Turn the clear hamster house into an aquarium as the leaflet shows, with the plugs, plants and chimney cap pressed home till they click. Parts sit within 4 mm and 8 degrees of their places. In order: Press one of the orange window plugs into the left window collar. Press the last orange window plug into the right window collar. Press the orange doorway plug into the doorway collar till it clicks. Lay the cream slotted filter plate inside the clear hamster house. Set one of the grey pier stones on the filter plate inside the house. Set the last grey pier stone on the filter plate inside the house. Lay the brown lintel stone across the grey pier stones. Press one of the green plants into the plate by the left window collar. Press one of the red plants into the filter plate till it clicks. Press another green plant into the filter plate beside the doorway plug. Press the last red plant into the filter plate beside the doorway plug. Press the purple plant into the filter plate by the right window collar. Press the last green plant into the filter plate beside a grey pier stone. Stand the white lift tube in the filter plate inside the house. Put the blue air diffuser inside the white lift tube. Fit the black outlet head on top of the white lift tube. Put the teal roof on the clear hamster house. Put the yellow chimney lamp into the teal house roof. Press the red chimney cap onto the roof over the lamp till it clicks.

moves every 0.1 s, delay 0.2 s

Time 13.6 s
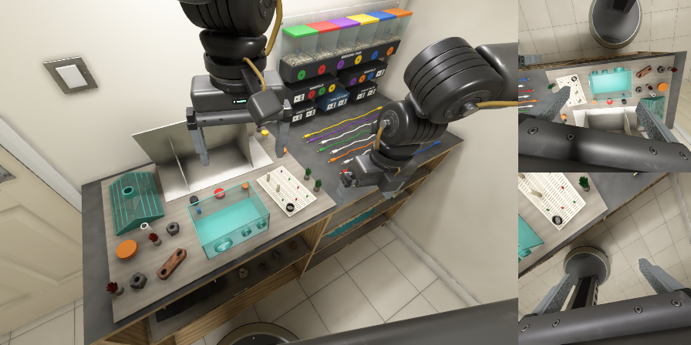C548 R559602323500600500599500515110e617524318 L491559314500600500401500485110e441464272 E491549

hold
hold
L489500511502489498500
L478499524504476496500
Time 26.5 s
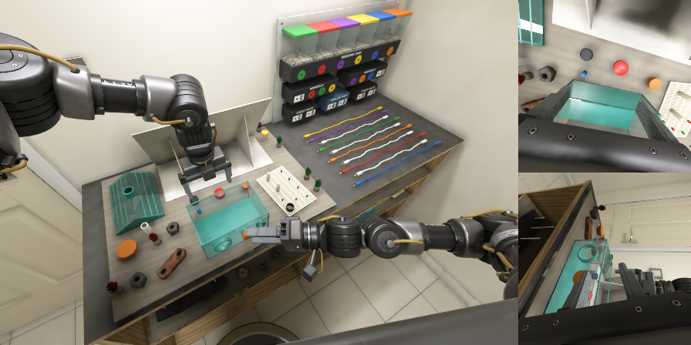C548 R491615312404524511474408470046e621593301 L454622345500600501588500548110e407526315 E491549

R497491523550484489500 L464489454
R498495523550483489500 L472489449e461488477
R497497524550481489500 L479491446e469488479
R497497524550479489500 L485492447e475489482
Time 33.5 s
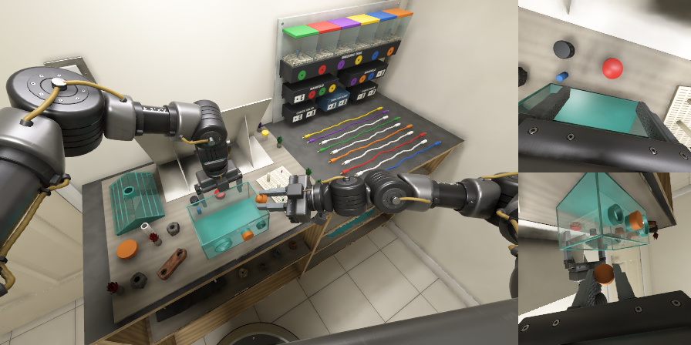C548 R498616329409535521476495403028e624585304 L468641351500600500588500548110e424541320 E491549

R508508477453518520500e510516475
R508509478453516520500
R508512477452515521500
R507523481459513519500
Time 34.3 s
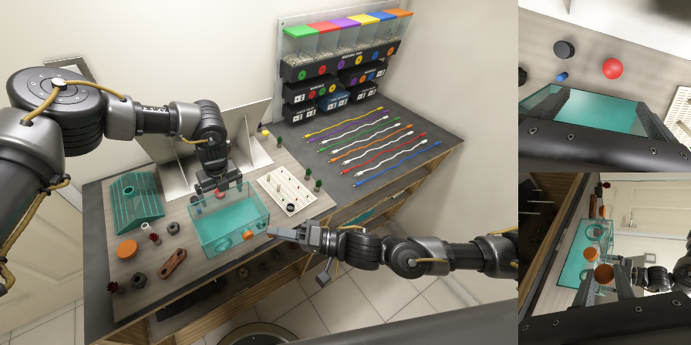C548 R504631314406518529476404484028e628600285 L468640351500600500588500548110e424541320 E491549

R494505510500500500500
L500500499
hold
R500499499
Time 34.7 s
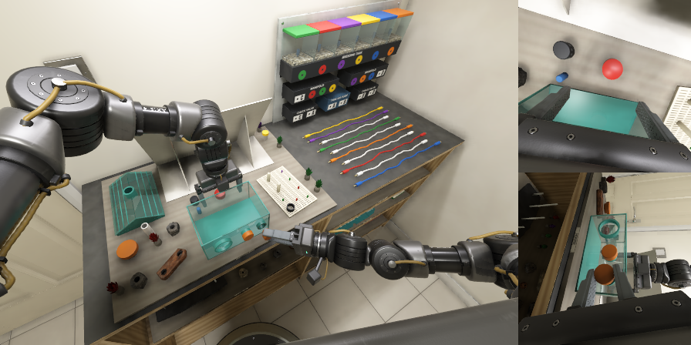C548 R501637318406518529478403487028e625603286 L468641351500600500588500548110e425541319 E491549

hold
hold
R496499504e497499507
R493499508
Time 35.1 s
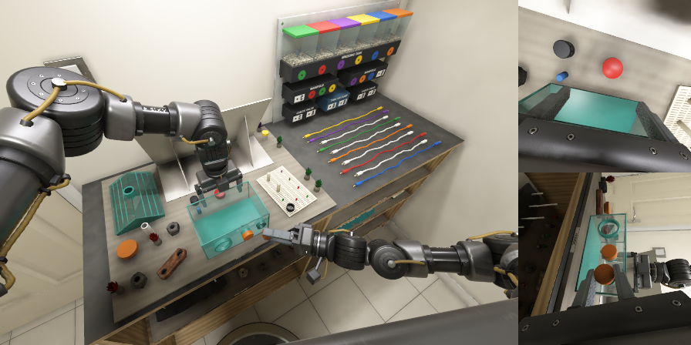C548 R501637318406518529478403487028e625603286 L468641351500600500588500548110e424541320 E491549

R492500509
R494500509
R495500509
R494500510
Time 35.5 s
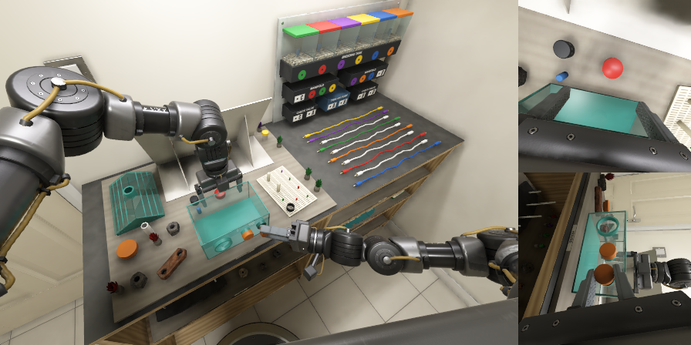C548 R499637321406518529478403487028e622603289 L468640351500600500588500548110e424541319 E491549

R493500511
R493500512
R493500514
R492500515
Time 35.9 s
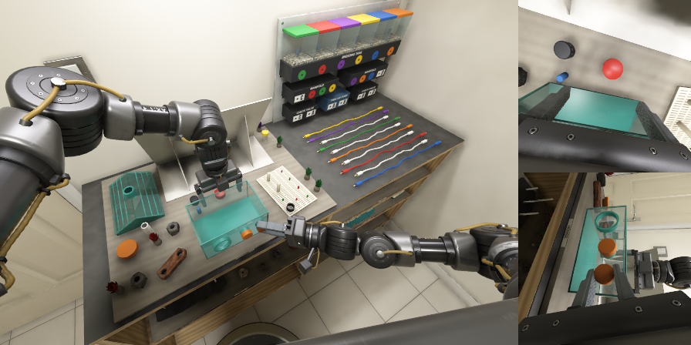C548 R497637325406518528478403487028e620603292 L467640352500600501587500549110e424541320 E491549

R493500514
R494500511
R497500505500502499500
R500500500
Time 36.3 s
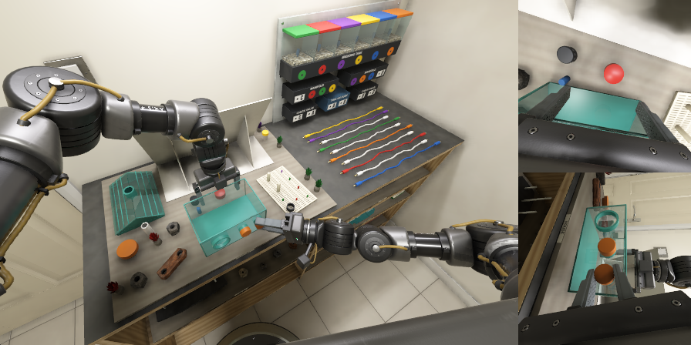C548 R496637326405517527478403487028e620603293 L466640353500600501587500550110e423541320 E491549

R502500496
R503500494
R502500495
hold
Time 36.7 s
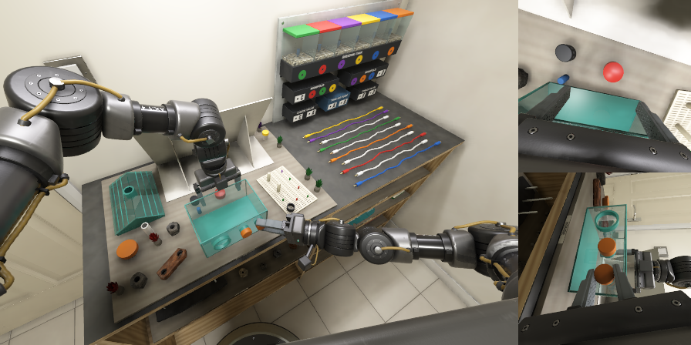C548 R497636324406518528478403487028e621603291 L467640351500600500587500549110e424541319 E491549

hold
hold
R499500500500500500518
hold
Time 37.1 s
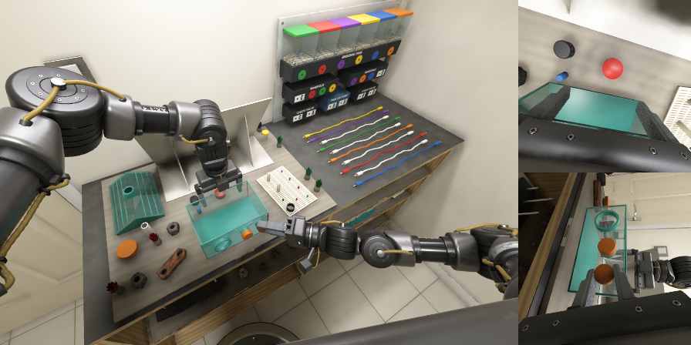C548 R497636324406518529478403488028e621603291 L468640351500600500588500548110e424541319 E491549

hold
hold
R504498493 L499494500
R511496481 L499483501
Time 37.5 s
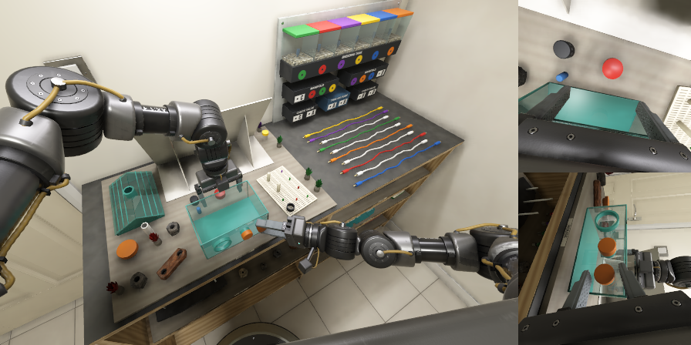C548 R497637324406518529478403488046e621603291 L468640351500600500588500548110e424541320 E491549

R518487467 L498470503e498478498
R522473459 L498460504e497469496
R517459470 L498460503
R504450493e513478507 L498469502
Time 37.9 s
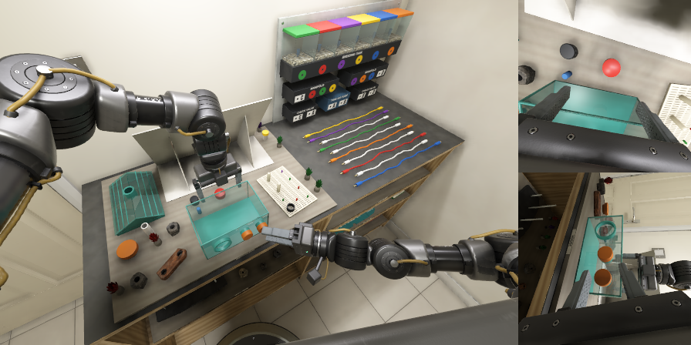C548 R503632313406518529477403488046e628600284 L467631352500600500588500548110e423533319 E491549

R492452513e501481521 L499481501
R488465520e495486523 L499492502
R491480516
R496490507
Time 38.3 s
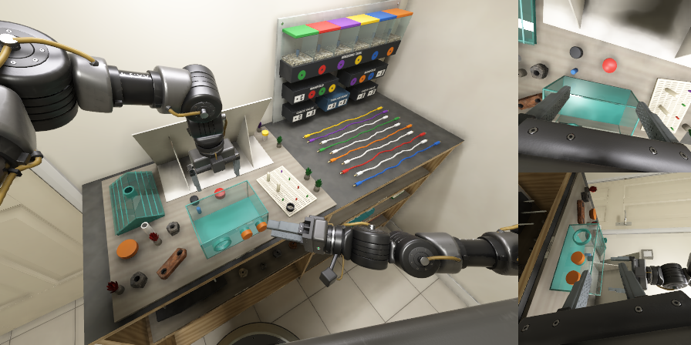C548 R503614314406518529477403488046e631592289 L467621352500600500588500548110e423527317 E491549

hold
L500500499
hold
hold
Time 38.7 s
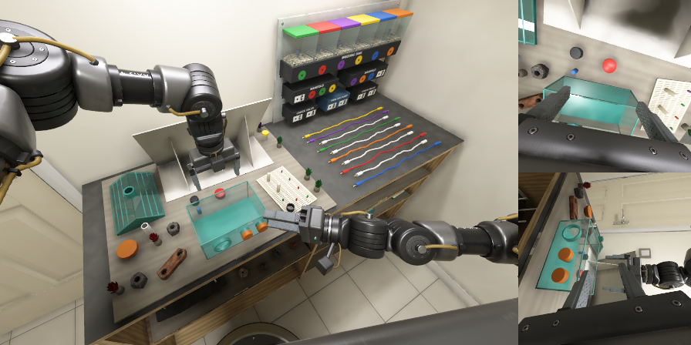C548 R502612316406518529478403488046e630591291 L467621353500600500588500548110e423527318 E491549

hold
R500500500 B500500504
B500500514
B500500529
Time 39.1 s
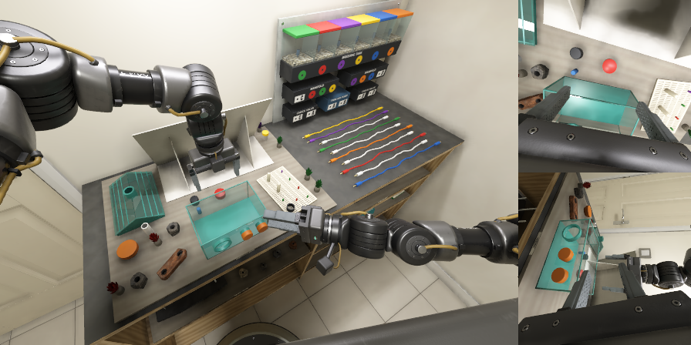C548 R502612316406518529478403488046e630592291 L467622353500600500588500548110e423527318 E491549

L498500500 B500500543
R497500500 L497500500500499499500 B500500555
B500500564
L498500499 B500500569
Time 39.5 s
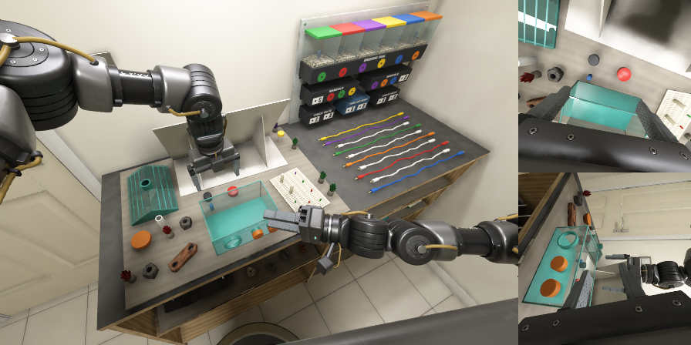C548 R502612316406518529478403488046e632592288 L467622353500600500588500548110e425527319 E491549

R499499500 B500500570
B500500570
B500500565
R500500499 B500500556
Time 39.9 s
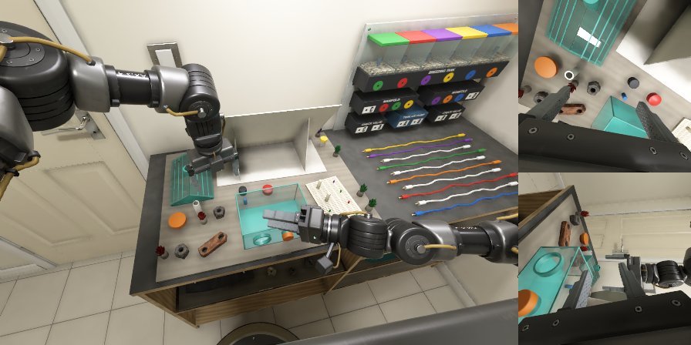C548 R501612316406518529478403488046e629592291 L466622353501600500587499548110e421527317 E491549

B500500545
L502499500 B500500532
R502500500 B500500516
R503500500 L503500500
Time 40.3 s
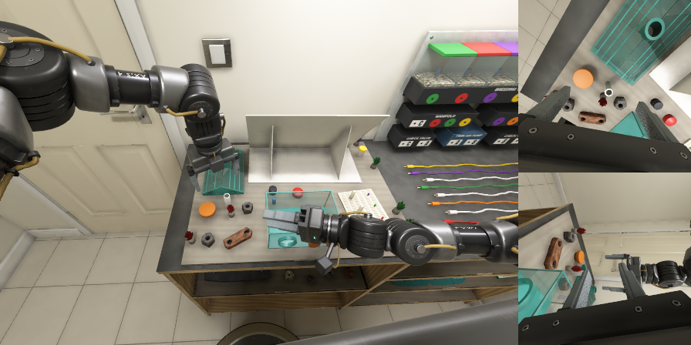C548 R501612316406518529478403488046e630592291 L467622353501600500587499548110e423527318 E491549

hold
hold
hold
hold
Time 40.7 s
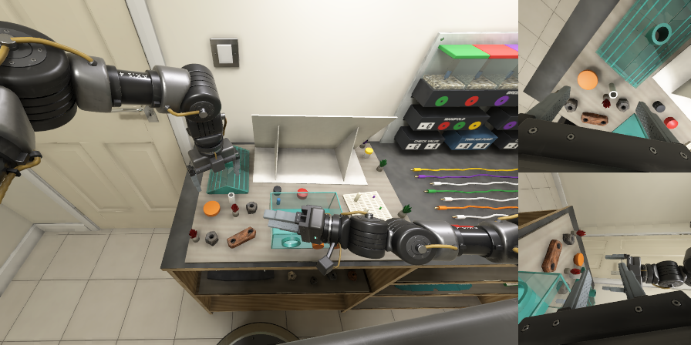C548 R502612316406518529478403488046e630591291 L467622353501600500587499548110e422527318 E491549

L497504498507504500460
L494507496515509501500
L490511493523514503500
L488512492528517505500
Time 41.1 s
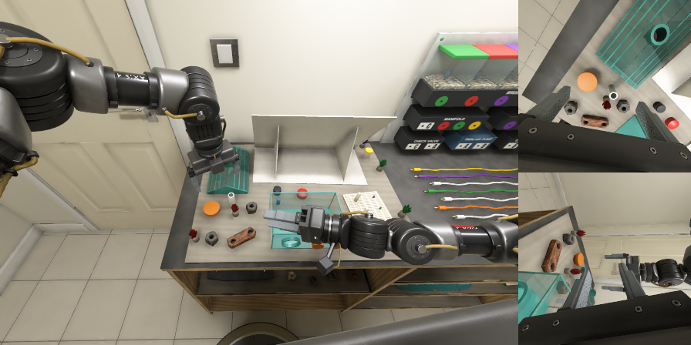C548 R502612316406518529478403488046e630591291 L466623352500600509590496543105e418527317 E491549

L487513491531518507500
L488515491532518509500
L488521491530517511500
L490527492527515510500e516543509
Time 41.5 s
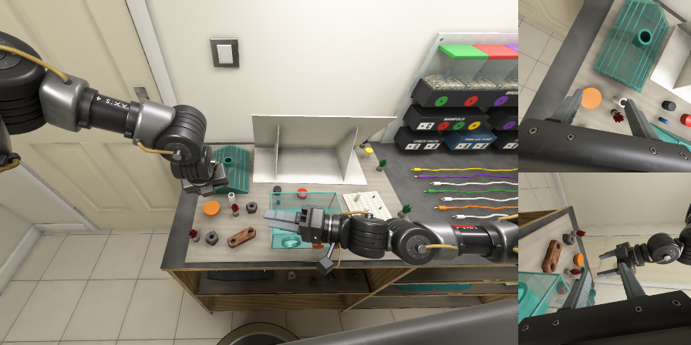C548 R502612316406518529478403488046e630591291 L460630348498585553599493514070e414529317 E491549

L494528495519510507500e511547507
L497525497510505503500e500542502
L499515500e497524500
L499506500501500501500e498511500
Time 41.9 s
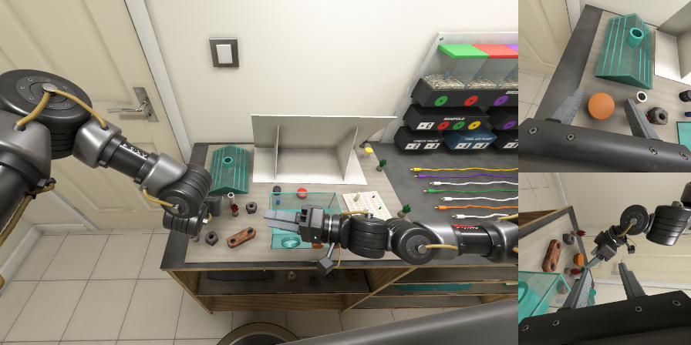C548 R502611316406518529478403488046e630591291 L458639346499572570600499502070e418545319 E491549

hold
hold
hold
L502509502e493515499
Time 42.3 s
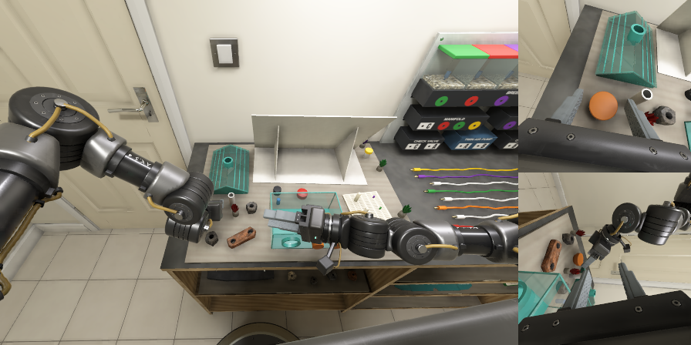C548 R502612316406518529478403488046e630591291 L458641346499571571600500501070e417548319 E491549

L503518503500500499500e486526496
L501523502e487527495
L500520501e489523495
L500513500e492516496
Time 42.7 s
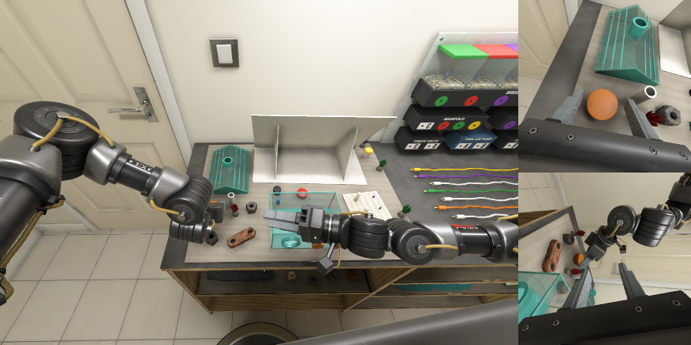C548 R502612316406518529478403488046e630591291 L459647347499571570600500502070e414556318 E491549

hold
hold
hold
R500500500500500500540 L500500499500500500460
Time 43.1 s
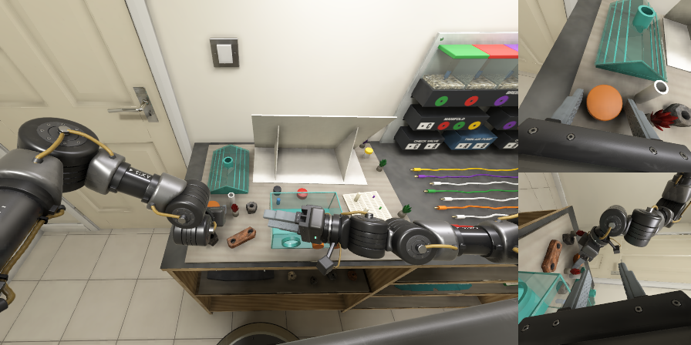C548 R502612316406518529478403488046e630591291 L459650347499571571600500502070e412560317 E491549

R500500500500500500540 L500500499500500500460
R500500500500500500540 L500500500500500500460
R500500500500500500540 L500499500500500500460
R500500500500500500540 L500499500500500500460
R500500500500500500535 L500500500500500500490
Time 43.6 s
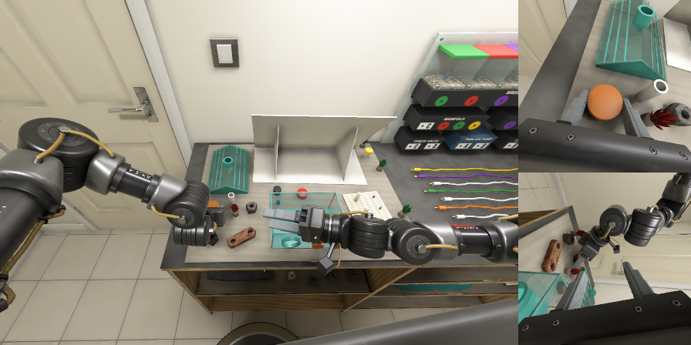C548 R502612316406518529478403488075e630591291 L459650347499571570600500502052e412560317 E491549

L500500500501500500490
L499500500501500500490
L500500500500500500500
hold
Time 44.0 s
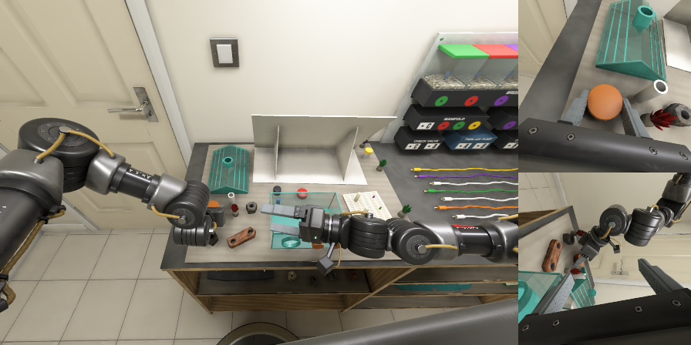C548 R502612316406518529478403488110e630591291 L459650347499570571600500502051e412560317 E491549

R500494502502499497500 L501492498499498498500
R500483506506498493500 L502479495498496493500
R499480514514495485500 L504473487495489483500
R498489523522491475500 L507476477490480471500e477488494
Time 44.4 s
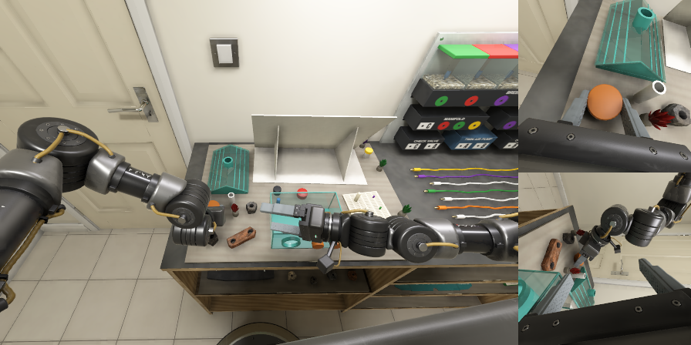C548 R502609317406521528474405484110e630589293 L459646346500571570600496504051e411558317 E491549

R499498532528487468500 L510480470486473463500e472491492
R500503536529483465500 L511481467483469461500
R502504536527480466500 L512483466481468463500
R503503535525477466500 L513483467479467466500
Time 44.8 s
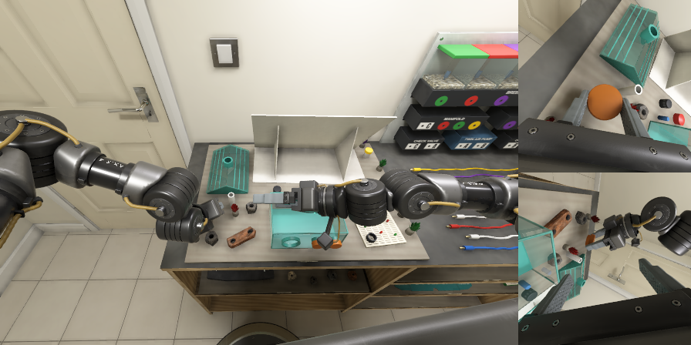C548 R502607330417550525446438443110e624573310 L463636334515581557576454545051e401554314 E491549

R504503532523472467500e462451539 L514485468477466467500
R504502529520468469500e461453533 L515488470477466466500
R505503524517465471500e460457526 L516492472477467465500e466513482
R506502519516463473500e460460523 L518495475478467465500e466525479
